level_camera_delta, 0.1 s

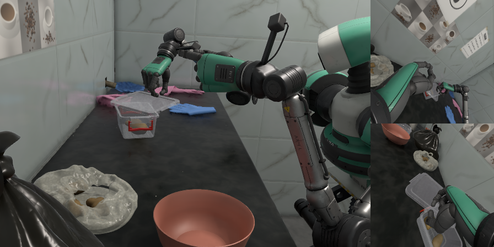R -75 265 1083, 1 100 -5, -52 -4 -85, 4, tips 18 32 107, 18 57 110, 6 44 63, -10 41 57, -22 41 51. L 56 96 762, -11 5 99, 99 2 11, 0, tips 32 -78 94, 29 -110 121, 5 -41 64, -10 -38 59, -22 -38 54. Camera 412, 2 31 95, 100 -6 0

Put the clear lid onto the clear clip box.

R486500518502520499496t499504496i502491495m500500500r499501499l500500500 L500500500t500500500i500500500m500500500r501500500l500500500
